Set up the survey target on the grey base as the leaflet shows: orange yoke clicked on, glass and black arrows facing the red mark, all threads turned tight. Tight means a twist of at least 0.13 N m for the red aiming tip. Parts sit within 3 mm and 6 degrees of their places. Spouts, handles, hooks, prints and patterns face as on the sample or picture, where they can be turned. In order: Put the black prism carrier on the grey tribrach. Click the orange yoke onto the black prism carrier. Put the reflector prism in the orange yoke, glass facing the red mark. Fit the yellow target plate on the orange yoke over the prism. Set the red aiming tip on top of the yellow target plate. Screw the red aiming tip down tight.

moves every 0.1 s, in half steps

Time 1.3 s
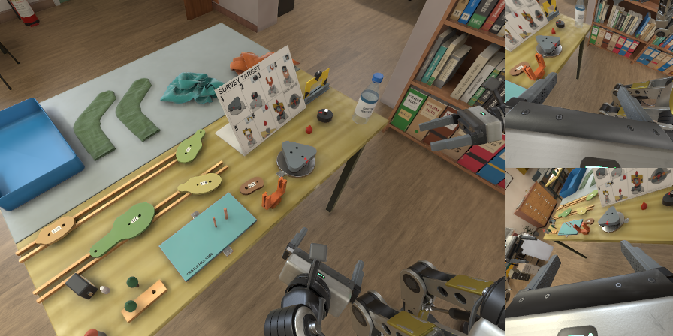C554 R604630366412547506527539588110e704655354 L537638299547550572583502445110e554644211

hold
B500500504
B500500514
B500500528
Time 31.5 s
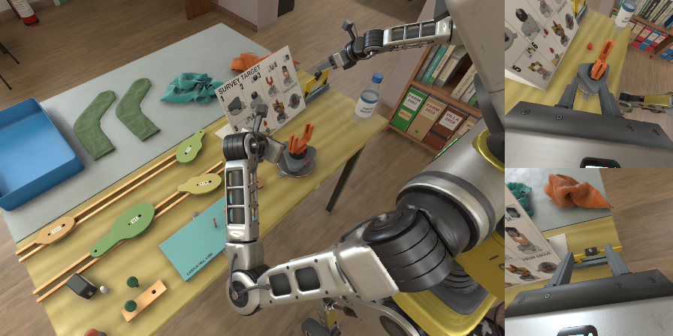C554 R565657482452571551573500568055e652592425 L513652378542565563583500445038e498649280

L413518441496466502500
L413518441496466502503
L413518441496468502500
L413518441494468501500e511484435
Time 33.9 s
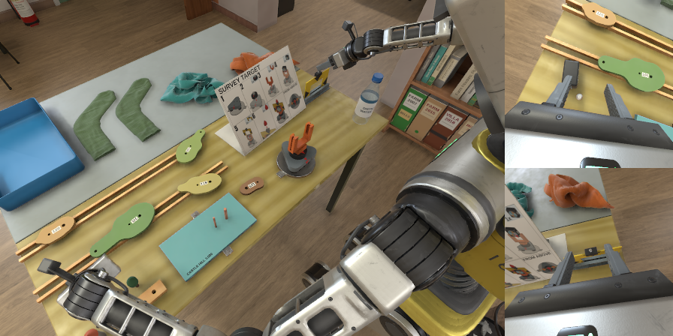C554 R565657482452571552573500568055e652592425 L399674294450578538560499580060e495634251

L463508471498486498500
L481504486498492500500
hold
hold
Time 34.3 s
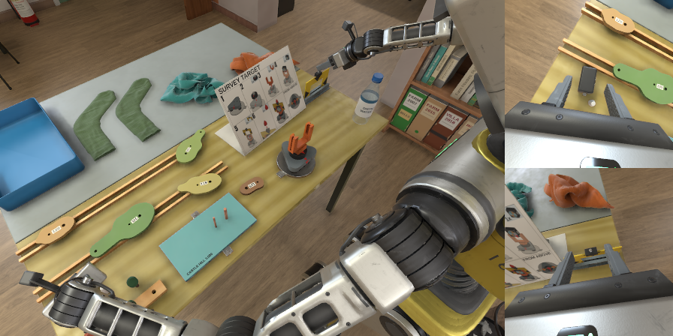C554 R565657482452571552573500568055e652592425 L394675290448579533554500584060e492632254

hold
L494508502
L489518507
L483532511
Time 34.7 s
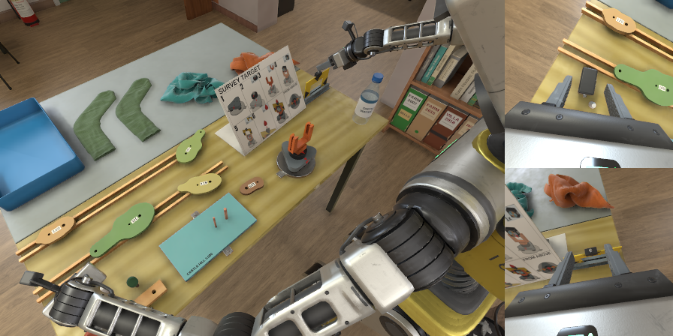C554 R565657482452571552573500568055e652592425 L392677291448579533554500584060e491632256

L479538512500498500492
L483536511
L489530509500500500494
L492526505
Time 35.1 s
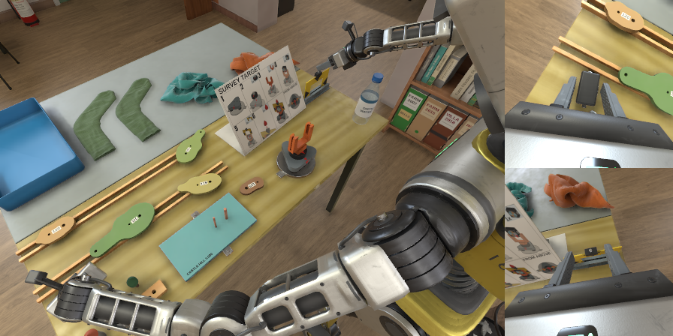C554 R565657482452571552573500568055e652592425 L389685293448579533553500585046e488633265

L496520502
L498510502
hold
hold
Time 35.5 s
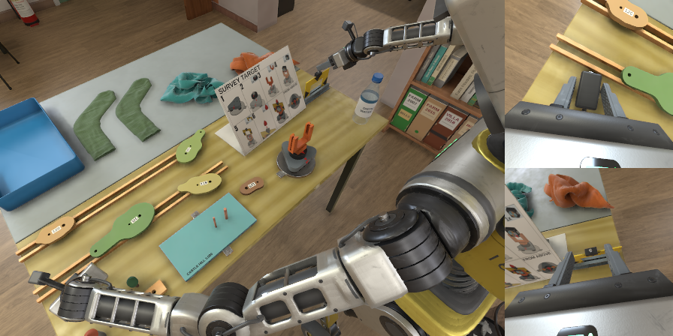C554 R565657482452571552573500568055e652592425 L388687293448579533553500585046e487633267

hold
hold
L500500498
L500500496
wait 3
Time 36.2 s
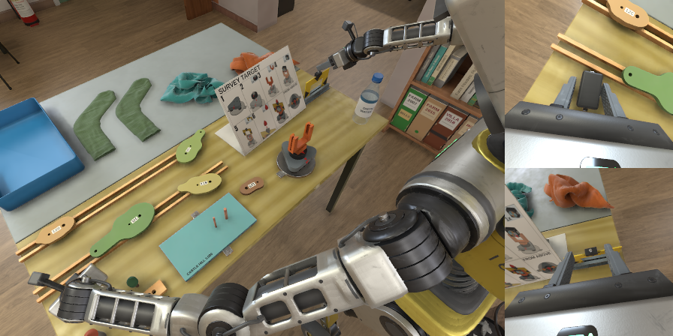C554 R565657482452571552573500568055e652592425 L388687293448579533553500585046e487633267

L500500500500500500460
L500500500500500500460
L500500500500500500469
hold
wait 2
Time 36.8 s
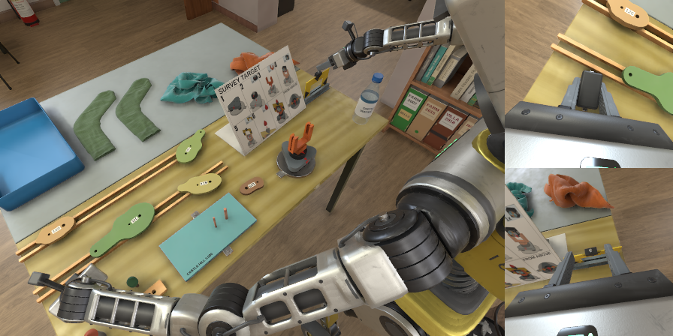C554 R565657482452571552573500568055e652592425 L388687293448579533553500585031e487633267

L500488500
L500472500
L502450500
L506434503500502502500e506494471
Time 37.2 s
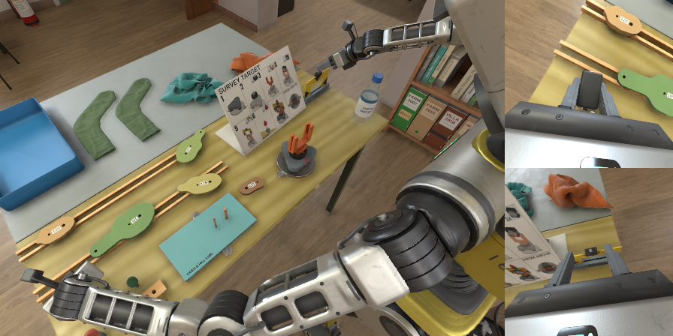C554 R565657482452571552573500568055e652592425 L388680293448579533553500585031e488632264

L526432520500510500500
L549438536500520500500
L566444549500526500500
L575446554502530500500
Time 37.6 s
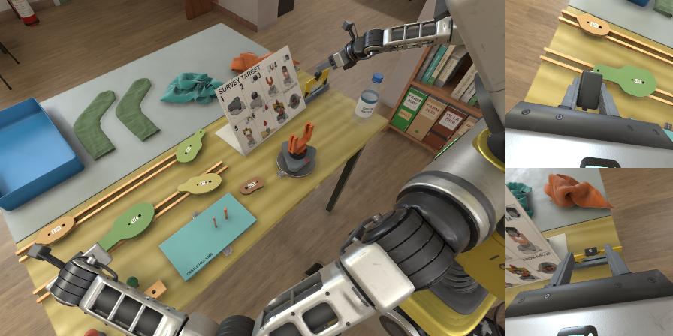C554 R565657482452571552573500568055e652592425 L400667302453579540566501576031e492631254

L579448558502530500500e515502469
L579448558500530500500e512502477
Re498494500 L581448557500532498500e509498483
L581448557502532498500
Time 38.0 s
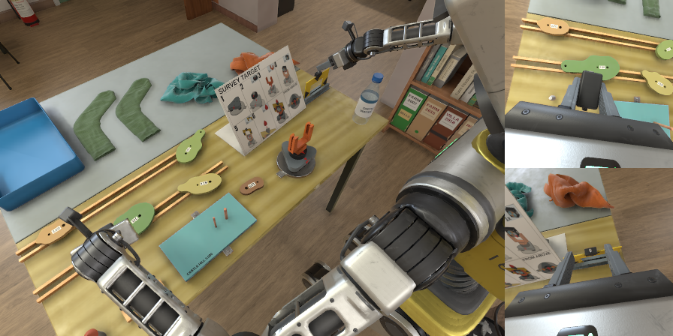C554 R565657482452571552574500568055e652592425 L415657313463579548579501561031e495631248

L581454559502532500500
L583458561500532500500
L585462561500532500500
L585466561502532500500
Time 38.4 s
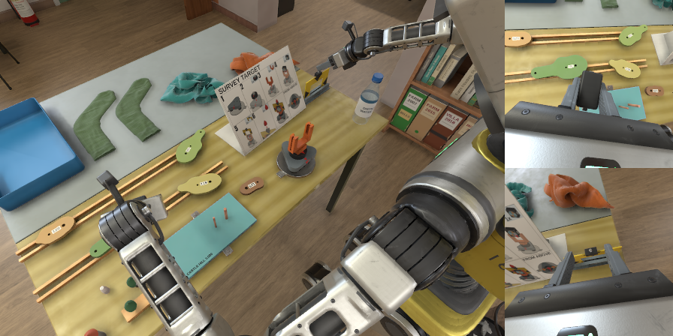C554 R565657482452571552573500568055e652591425 L436647328477579556593501537031e494629247

L588474563502532498500e493500513
L588478563500532498500e490500519
L590484563500532500500
L590488563502532500500
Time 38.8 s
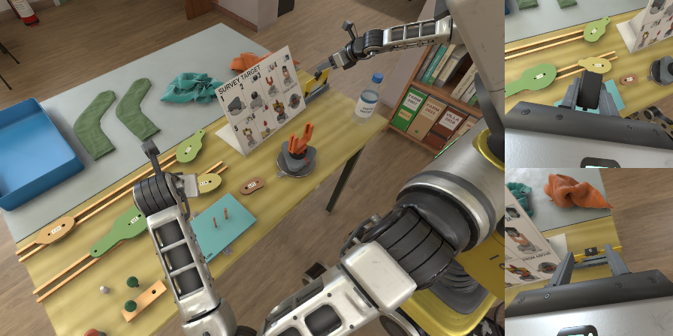C554 R565657482452571552573500568055e652591425 L456643341491579560599500514031e492629250

L590492563502532500500
L592496562502530500500
L592498562500530500500e488520549
L589498561500530498500e489526559
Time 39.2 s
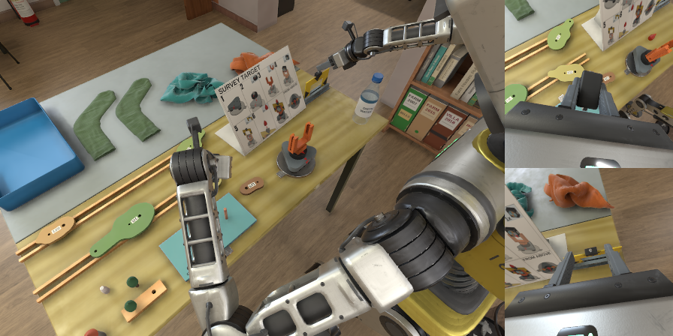C554 R565657482452571552573500568055e652591425 L476642355505579561600500491031e490631259

L589498561502530498500
L589498561502532500500
L589498561500532500500
L589498561500530500500
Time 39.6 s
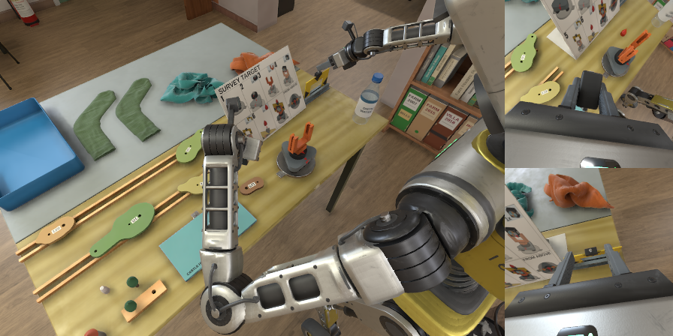C554 R565657482452571552574500568055e652591425 L493642367518579558595500470031e488636274

L589498559500530500500
L589498559500530500500e513518585
L589498559500530500500
L589498559502530500500
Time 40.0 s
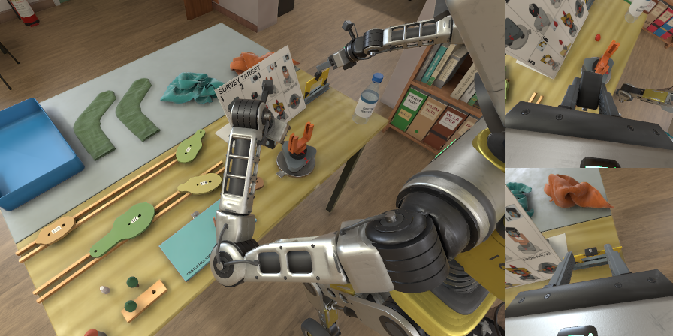C554 R565657482452571552573500568055e652591425 L516642382533580551584500446031e490639293

L589498557502530500500
L587500557500530500500
L576502550500526500500
L562506541500520498500
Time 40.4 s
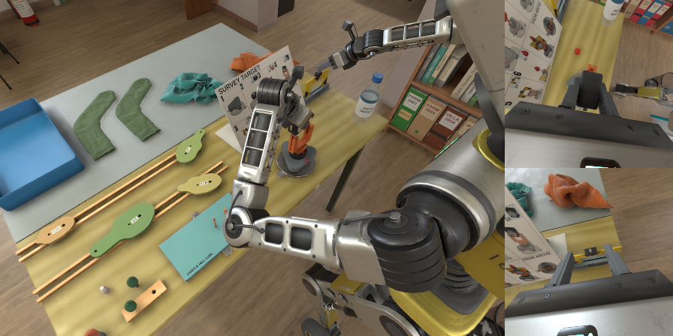C554 R565657482452571552574500568055e652591425 L534643394543580543571500430031e495638310

L536512523502512498500
L515518509
L502512500500500500500
hold
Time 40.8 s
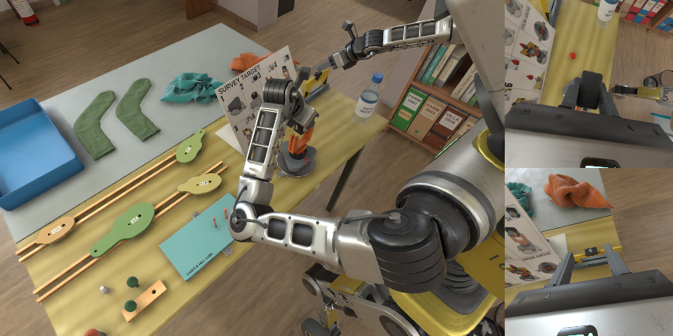C554 R565657482452571552573500568055e652591425 L537646396545579542569500427031e498639314

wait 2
L500502500
L498504502
L498510502
L500516500
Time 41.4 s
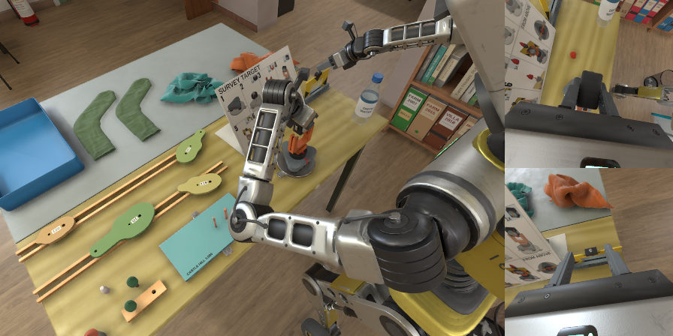C554 R565657482452571552573500568055e652591425 L537647397545579542569500427031e498640313

L500522500e507514493
L500526500e509516493
L500526500
L500520500
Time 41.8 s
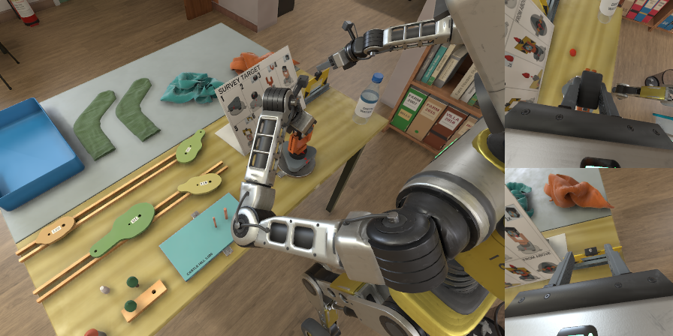C554 R565657482452571552573500568055e652591425 L537653397545579542569500427031e499643312

L500510500
hold
hold
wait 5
L500506500
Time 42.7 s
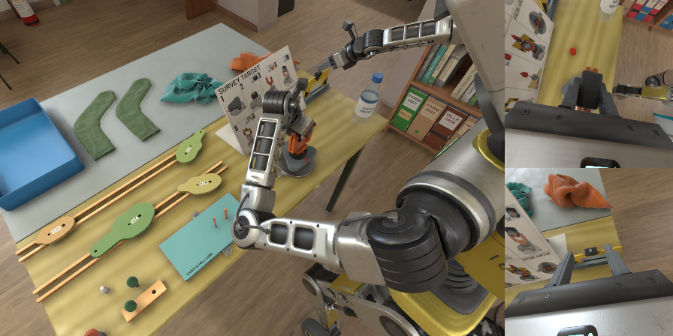C554 R565657482452571552573500568055e652591425 L537654397545579542569500427031e499643311

L500516500
L500528500
L500532500
L500526500
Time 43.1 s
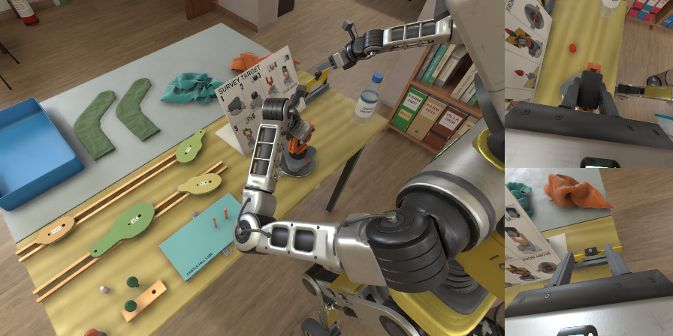C554 R565657482452571552573500568055e652591425 L537660397545579542569500427031e500645309

L500514500
L500508500
L500506500
L500504500
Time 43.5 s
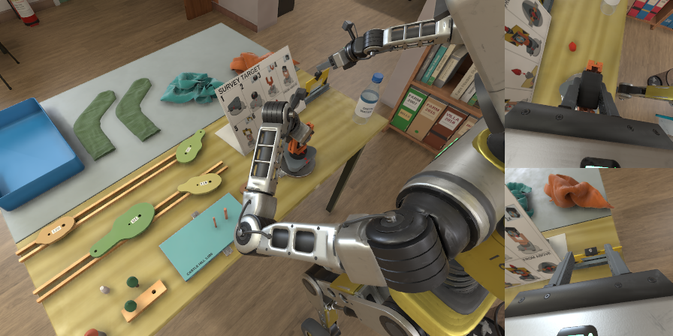C554 R565657482452571552573500568055e652591425 L537662397545579542569500427031e501646309

hold
hold
L500502500500502500517
hold
hold
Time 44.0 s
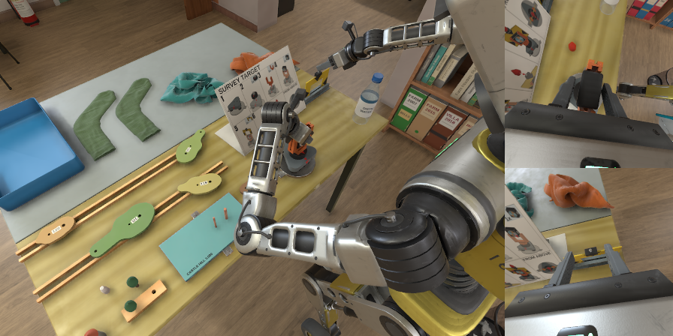C554 R565657482452571552573500568055e652591425 L537662397545579542568500427048e501646308

L500500500
R498504502 L498496498
R495512506 L496486494
R489524513 L489470489
R484536519 L481452484
